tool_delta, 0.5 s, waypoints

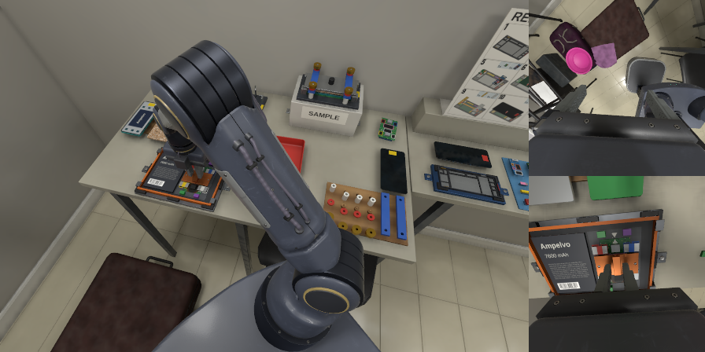R -203 628 441, 0 100 0, 97 0 -24, 20. L -506 309 -65, 0 100 0, 81 0 59, 110. Base. Head -36 56. Camera 674, 0 83 56, 100 0 0

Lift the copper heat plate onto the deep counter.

R500500512501500500500 L500500500 B500500500
